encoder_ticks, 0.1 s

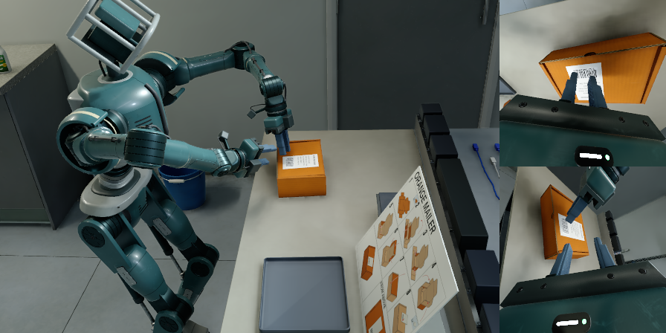R joints 113 29 -133 118 -39 -22 -106, 463 41 171, 43 84 -35, 48 12 87, 42. L joints 88 49 -90 108 84 -76 49, 479 169 115, 19 -17 -97, 20 97 -13, 21. Torso joints 411. Base. Camera 887 -1274 1001, -29 79 -53, 95 29 -9
3329,2381,533,3390,1601,1801,839,42,3052,2607,1030,3276,3007,1188,2602,21,411,0,0,2048

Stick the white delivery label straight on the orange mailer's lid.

3342,2396,536,3395,1600,1818,843,59,3077,2673,1053,3365,3034,1154,2622,56,411,0,0,2048
